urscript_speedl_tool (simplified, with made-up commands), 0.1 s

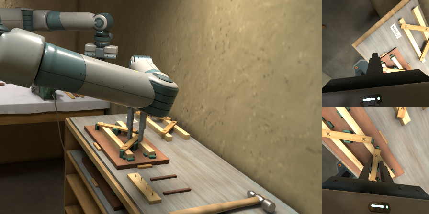R -45 516 1329, 0 100 -1, 95 0 -32, 31. L -218 407 1608, 0 100 0, 100 0 -6, 0. Base. Camera 582, 3 29 96, 100 -9 0

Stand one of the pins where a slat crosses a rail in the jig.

right: speedl(in_tool([-0.035, 0.012, -0.068, -0.01, -0.02, -0.13]), a=5)
right: rq_move(194)
left: speedl(in_tool([0.000, 0.000, 0.000, 0.00, 0.00, 0.00]), a=5)
left: rq_move(255)
set_base([0.000, 0.000, 0.00])
